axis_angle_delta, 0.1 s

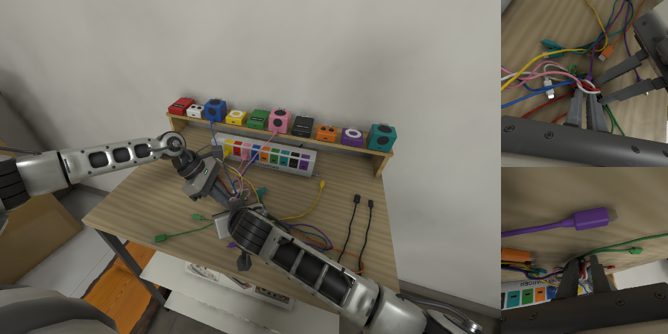R 414 230 22, 51 53 -67, -72 69 0, 19. L 438 257 31, 13 -60 -79, -98 -21 0, 8. Base. Head 25 42. Camera 116 35 504, 67 31 -67, 42 -91 0

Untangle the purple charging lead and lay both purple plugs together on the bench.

right position: -0.3 -0.3 0.3; rotation: 0.00 0.00 1.00 2.5; gripper: 1.9
left position: 0.0 0.0 -0.1; rotation: 0.77 0.39 -0.51 0.1; gripper: 0.0
base: 0.0 0.0 0.0
